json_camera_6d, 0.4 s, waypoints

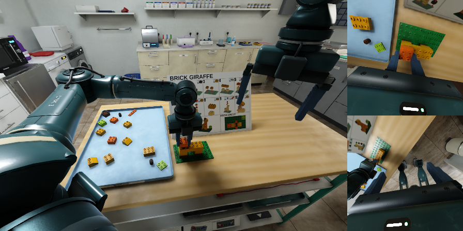R 218 -22 313, 0 81 59, 84 32 -43, 110. L 38 102 517, 1 80 60, 99 -10 12, 30. Base. Camera 483, 0 -81 -59
{"right": {"position": [0.218, -0.022, 0.313], "rotation": [0.539, -0.499, 0.678, 0.842, 0.319, -0.434], "gripper": 0.110}, "left": {"position": [0.038, 0.102, 0.517], "rotation": [-0.152, -0.589, 0.794, 0.988, -0.100, 0.115], "gripper": 0.030}, "base": [0.000, 0.000, 0.000]}

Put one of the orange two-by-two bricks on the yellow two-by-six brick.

{"right": {"position": [0.218, -0.022, 0.313], "rotation": [0.539, -0.499, 0.678, 0.842, 0.319, -0.434], "gripper": 0.110}, "left": {"position": [0.038, 0.105, 0.519], "rotation": [-0.152, -0.598, 0.787, 0.988, -0.087, 0.124], "gripper": 0.000}, "base": [0.000, 0.000, 0.000]}
